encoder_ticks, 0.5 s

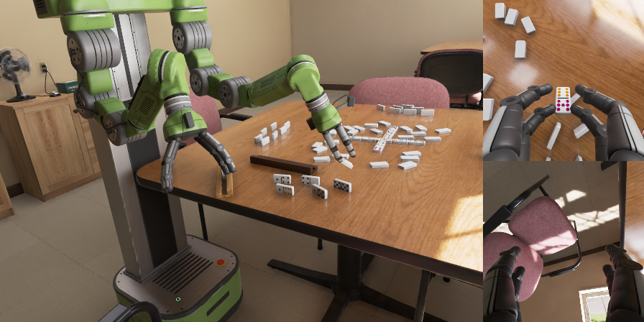R joints 7 -25 81 74 123 133 55, 526 -284 911, 40 -18 -90, 41 91 0, 126, tips 18 -74 147, 18 74 147, -18 74 147, -18 -74 147. L joints -15 24 45 42 124 113 -83, 694 118 854, 37 23 -90, 54 -84 1, 34, tips 18 25 147, 18 -25 146, -18 -19 146, -18 19 147. Torso joints 599. Camera 1053 -776 1219, -59 72 -36, 79 60 -9
2125,1763,2975,2886,3452,3556,2673,126,18,-74,147,18,74,147,-18,74,147,-18,-74,147,1880,2326,2555,2528,3463,3335,1099,34,18,25,147,18,-25,146,-18,-19,146,-18,19,147,599

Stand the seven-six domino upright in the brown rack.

2125,1762,2975,2886,3452,3556,2673,126,18,-74,147,18,74,147,-18,74,147,-18,-74,147,1934,2311,2648,2461,3416,3594,1077,34,18,25,146,18,-25,146,-18,-1,140,-18,1,140,599
